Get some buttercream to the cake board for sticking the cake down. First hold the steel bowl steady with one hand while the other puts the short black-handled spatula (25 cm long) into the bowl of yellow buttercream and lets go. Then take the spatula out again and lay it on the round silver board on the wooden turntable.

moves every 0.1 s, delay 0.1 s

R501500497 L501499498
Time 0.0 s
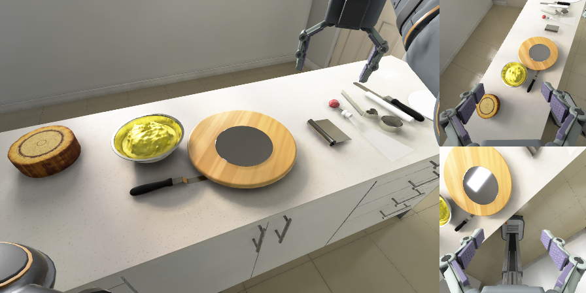C545 R556555355500600500591500458106e554522276 L420512353536575555573514433106e385529269

R501498497e500502500 L501497498
R501494496e500495501 L501493498e500494501
R500486496e499487500 L500486498e500488501
R500480496e500482501 L500479497e500481501
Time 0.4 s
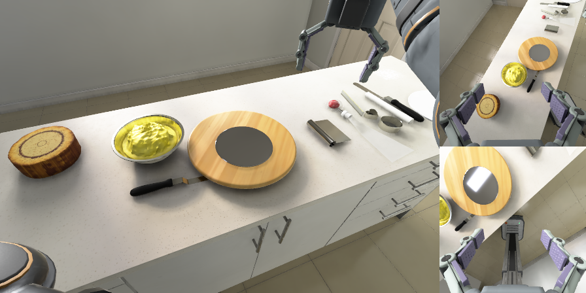C545 R557555355500600499591500458106e554522276 L420512353536575555573514433106e385529269

R500473497e501484504 L500473497e501472498
R501469497e503490507 L501468498e503463494
R501469497e502488506 L501468498e503464495
R501472496e501482503 L502470498e502468498
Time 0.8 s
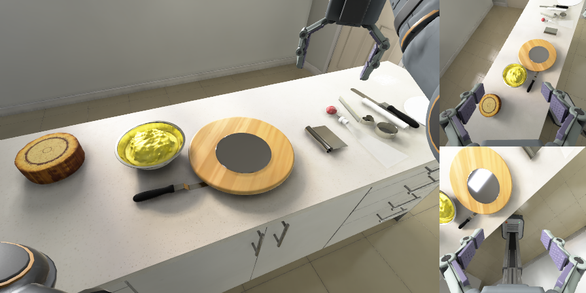C545 R557554355500600500591500458106e555525278 L420511353536576554573514433106e386526267

R501474496e500476501 L501473498e500474501
R500475496e500475500 L500474498e500476502
R500475497e500474500 L500474498e500476502
R500474497e500475500 L501473498e500474501
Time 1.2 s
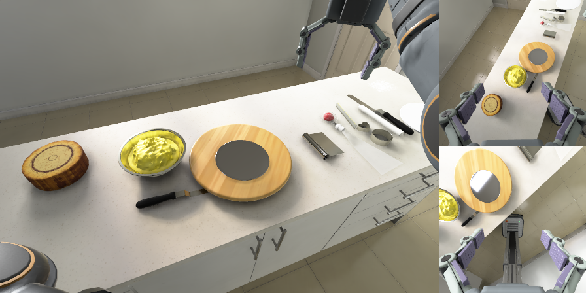C545 R556554355500600500591500458106e555525278 L420511353536576555573514433106e386526267

R501472497e500475501 L501472498e501472500
R501472496e500475500 L501472498e501472500
R501474496e500474500 L501473498e500474501
R501474496e500475500 L501473498e500474501
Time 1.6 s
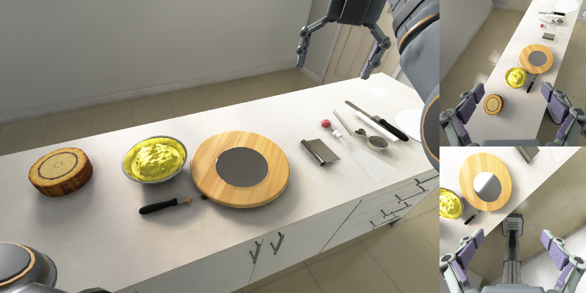C545 R556554355500600500591500458106e555527278 L420511353536576555573514433106e386527267

R500474497e500475500 L501473498e500474501
R500476497e499470498 L500475498e499478503
R500481496e497462494 L501480497e497487508
R501488496e497472495 L501487497e498493507
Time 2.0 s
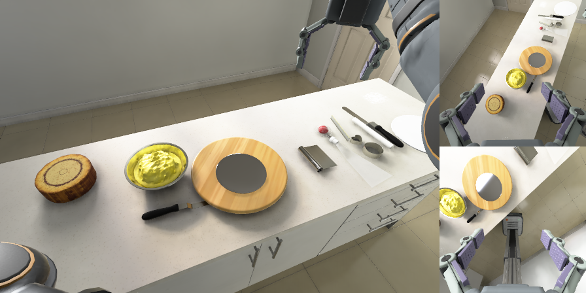C545 R556555355500600499591500458106e554523277 L420512353536576555573514433106e386528268

hold
hold
hold
hold
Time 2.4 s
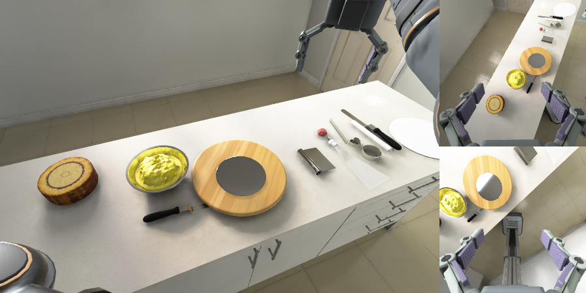C545 R557556355500600499591500458106e554521276 L420512353536575555573514433106e385530269

hold
hold
hold
R500499496 L501499498501501501500
L502501499501502502500
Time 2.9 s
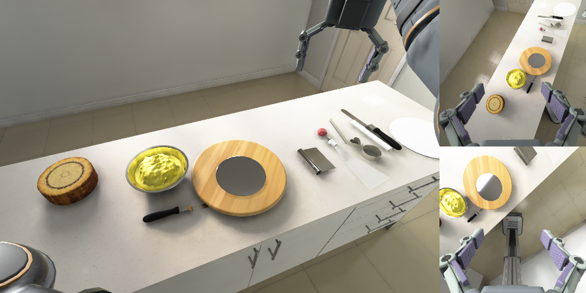C545 R557556355500600500591500458106e554522276 L420512353536575555573514433106e385529269

L503503501502505504500
L504505502503507506500
L505507503504510508500
L506509503504512510500
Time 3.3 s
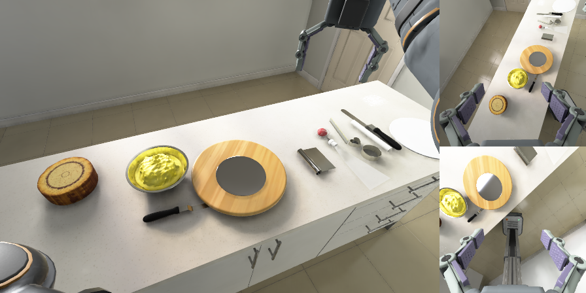C545 R556556355500600499591500458106e554522277 L421514354536576554567520428106e385531271

L507511504505514512500
L508513505506517514500
L510515506507519515500
L511516507508522517500
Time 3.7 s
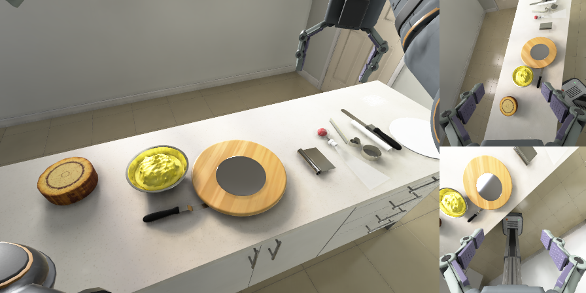C545 R556555355500600499591500458106e554522277 L424519357534578553548534419106e385533274

L512518507508524519500
L513519508509526520500
L514520508510528521500
L516521508511531522500
